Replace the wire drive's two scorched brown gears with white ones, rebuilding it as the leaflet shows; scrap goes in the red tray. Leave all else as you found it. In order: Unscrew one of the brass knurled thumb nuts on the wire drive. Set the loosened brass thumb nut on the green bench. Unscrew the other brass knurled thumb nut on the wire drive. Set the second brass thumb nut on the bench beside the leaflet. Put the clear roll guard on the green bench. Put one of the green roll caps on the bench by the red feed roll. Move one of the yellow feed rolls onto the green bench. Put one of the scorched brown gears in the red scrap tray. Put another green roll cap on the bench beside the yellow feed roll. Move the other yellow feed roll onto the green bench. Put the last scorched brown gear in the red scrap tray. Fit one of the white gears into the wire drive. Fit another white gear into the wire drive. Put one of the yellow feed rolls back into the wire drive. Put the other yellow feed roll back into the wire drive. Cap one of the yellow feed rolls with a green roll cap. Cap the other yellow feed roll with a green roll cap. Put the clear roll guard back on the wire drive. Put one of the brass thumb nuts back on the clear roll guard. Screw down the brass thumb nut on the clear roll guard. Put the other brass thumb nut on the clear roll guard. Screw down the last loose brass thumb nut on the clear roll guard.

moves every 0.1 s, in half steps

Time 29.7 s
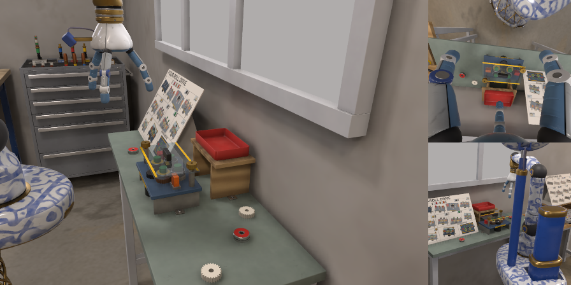C521 R439544444499600500502500600142t500418647i571541647m429541647e358489439

hold
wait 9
B504499500
B512498500
B523496500
B530494500
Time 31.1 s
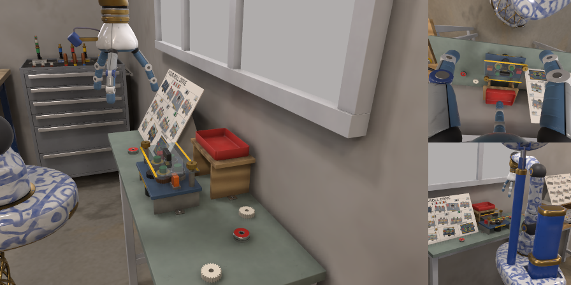C521 R444544443499600500502500600142t500418647i571541647m429541647e363489438

B532494500
B529495500
B520496500
B510498500
hold
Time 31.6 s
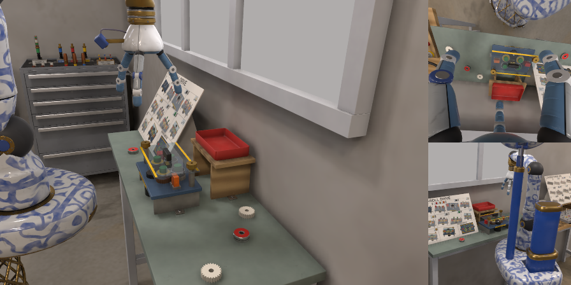C521 R457545440499600500502500600142t500418647i571541647m429541647e376489435

hold
hold
hold
hold
R503498501500514500500t500502500i498499500m502499500
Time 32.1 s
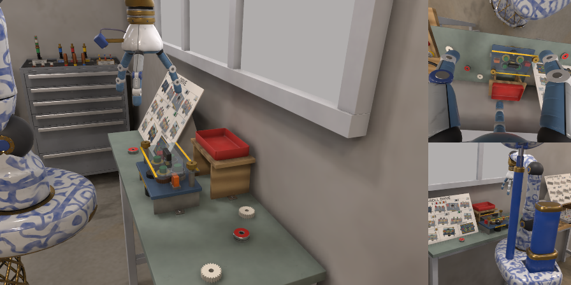C521 R457544440499600500502500600142t500418647i571541647m429541647e376489435

R507500500500530500500t500508500i493496500m507496500
R511510502500550500500t500512500i490494500m510494500
R515520504500568500500t500511500i491495500m509495500
R518526505500580500500t500508500i491495500m509495500
R518528505500586500500t500506500i491495500m509495500
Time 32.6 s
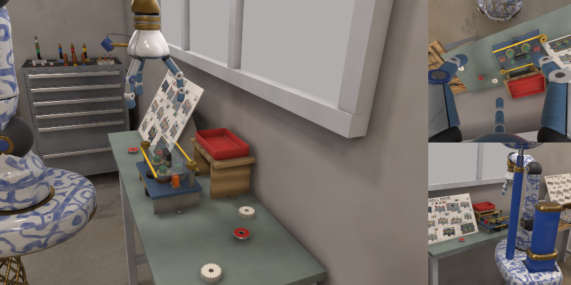C521 R460547441499600500545501589122t500431647i560535647m440535647e379489437

R519528504502586499500t500505500i491495500m509495500
R519530504502586499500t500505500i491495500m509495500
R518530505500586500500t500507500i491495500m509495500
R518528505499588498500t500508500i491494500m509494500
R518528502499588498500t500508500i491494500m509494500
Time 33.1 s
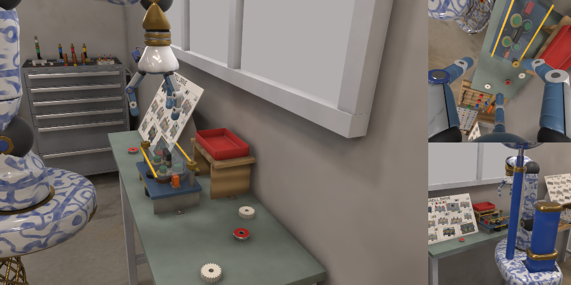C521 R466556442499600500598501518092t500442647i545526647m455526647e384489438

R518528502502588499500t500508500i490494500m510494500
R519528504502586499500t500508500i490494500m510494500
R519528504500586500500t500508500i489494500m511494500
R518528505500586500500t500510500i489494500m511494500
R518530505502588499500t500512499i495497499m505497499
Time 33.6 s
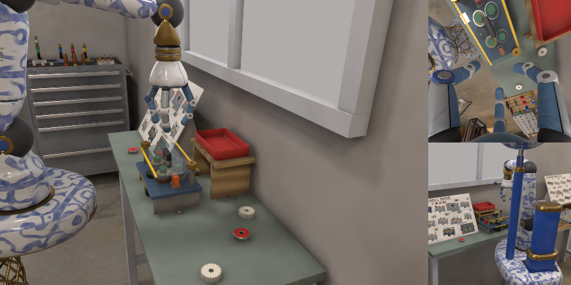C521 R471565443499600500579501438060t500455647i530517647m470517647e390490440

R518530505501588497500t500512499i495497499m505497499
R518528505500586500500t500509500i499499500m501499500
R519528504500586500500t500508498i486492495m514492495
R518528502499586498500t500501500i499500500m501500500
R518528505501586497500t500502500i497499500m503499500
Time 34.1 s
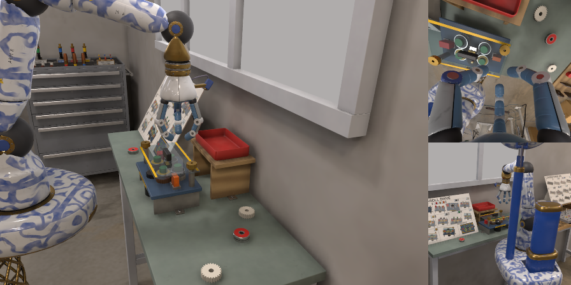C521 R476573444499600499506500400035t500469645i520511644m480511644e397492442

R518528505502588499500t500516495i485491493m515491493
R519528504502588499500t500501501i503502501m497502501e523510520
R519528504500586500500t500498501
R518528505500582500500t500493503
R516528502500574500500
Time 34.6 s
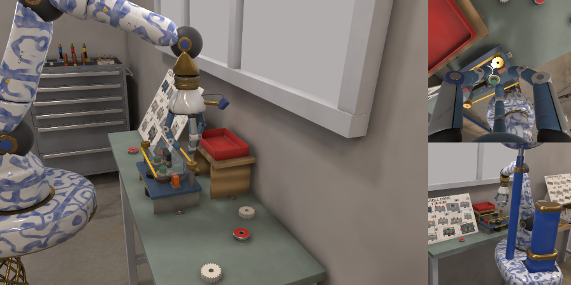C521 R481581445499600500431499428039t500472646i523514646m477514646e403495447

R511528502502552499500
R507526503501528497500
R501516502499512498500
R499504498500504500500
R499500498
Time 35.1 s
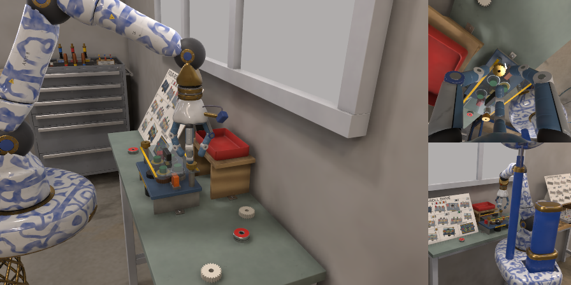C521 R483586445500600500414500450042t500471647i525514646m475515646e406496449

hold
R500500500
R500504500
R500508500
R500510500
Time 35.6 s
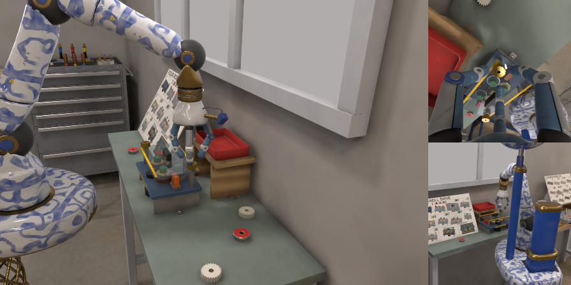C521 R483588445500600500414500450042t500471647i525514646m475515646e406496449

R500512500
R500512500
R500510500
R501508502
R501510502
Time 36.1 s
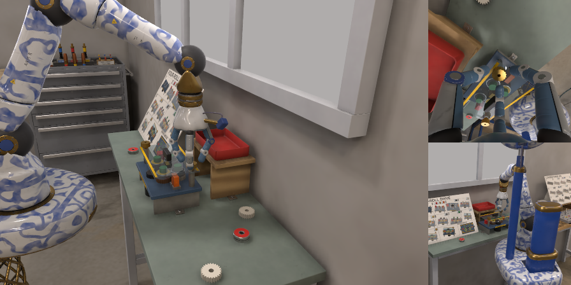C521 R483591445500600500414500450042t500471647i525514646m475515646e407497449

R500510500
R500510500
R500510500
R500510500
R500510500
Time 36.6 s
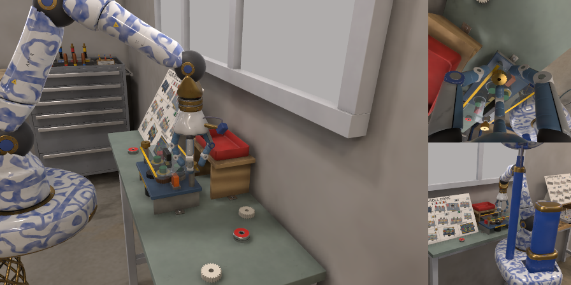C521 R483594445500600500414500450042t500471647i525514646m475515646e408497450

R500510500
R500500500
hold
Rm499500501
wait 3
R502498499t500501500m500499501
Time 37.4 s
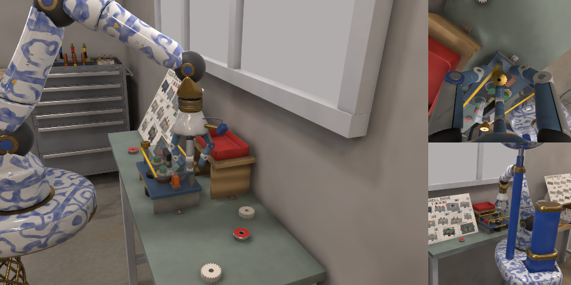C521 R483594445500600500414500450041t500471647i525515646m475514647e408497450

R502496499t500505500i496498500m504497500
R500496500t500505500m505497500
Rt500505500i496498500m506497500
Rt500505500i496497500m505498500
R500500500500498500500t500505500i496497500m505497500
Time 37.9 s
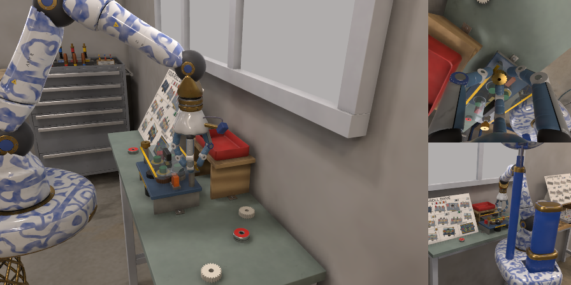C521 R483593445500600500414500449028t500478647i520512647m482511647e408497450

Rt500505500i496497500m505497500
Ri496498500m505497500
Rt500500499i496498500m501500499
Rt500504498i497498498m505497497
Rt500509496i492495495m511493494
Rt500511496i490494495m513492494
R500500500500492500500
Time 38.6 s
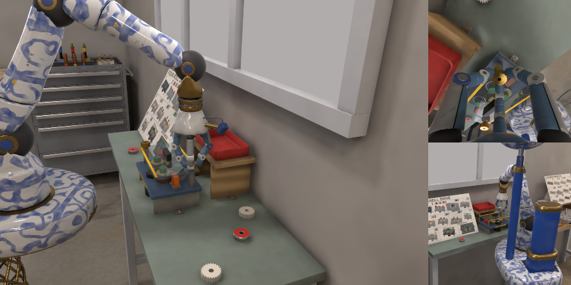C521 R483593445500600500415500448021t500481647i517509646m484509647e408497450

R500500500499452498500
R500500500497408499500
R500498500497386499500i490493494m513492493
R500498500500384500500t500511496i488493494m515492493
R500500500500382500500t500512495i487491493m516491492
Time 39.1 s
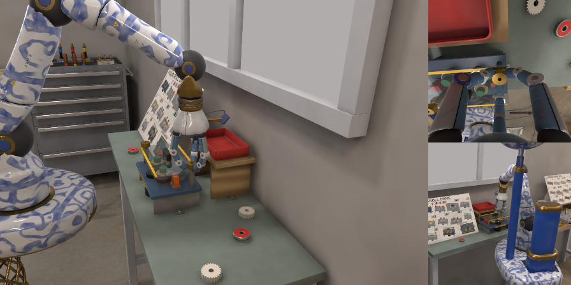C521 R483593445500600500479500402021t500481647i516510646m484509647e408497446

R500500500500384500500i486491492m517491491
R500498500498384501500t500512494
R500498500497384499500
R500500500499384498500
R500498500500384500500
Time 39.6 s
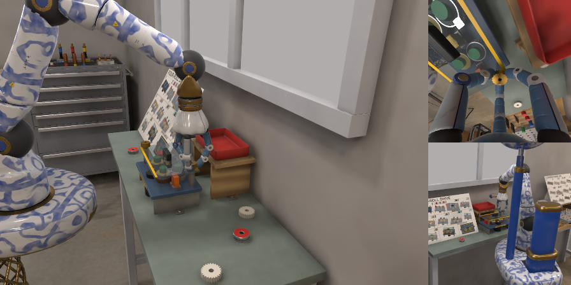C521 R483593446500600499585499447021t500482646i516510646m484509647e408497443

R500498500498384501500
R500498500498384501500
R500498500500384500500
R500498500500384500500
R500498500498384501500
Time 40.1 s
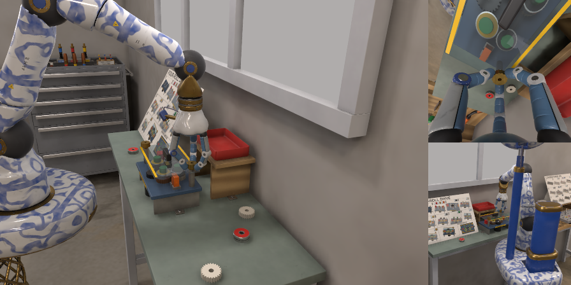C521 R483593446500600500584500554021t500482646i516510646m484509647e409496439

R500498500498384501500
R500498500500384500500
R500498500500384500500
R500498500497384499500
R500498500497384499500
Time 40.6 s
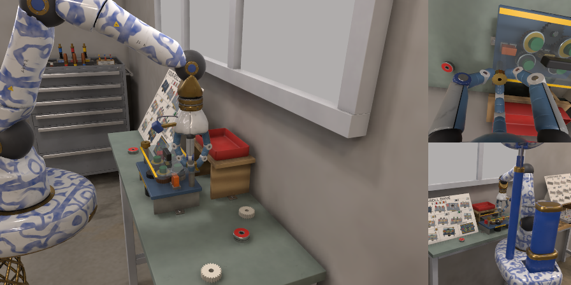C521 R483593446500600499489501599021t500482646i516510646m484509647e409497435

R500498500498384501500
R500498500498382501500t500509496i490492494m513493493
R500498500500384500500t500503499i497497498m505497498
R500500500500402500500t500499500i501500500m499500500
R500500500500484500500t500499500i501501500m499501500
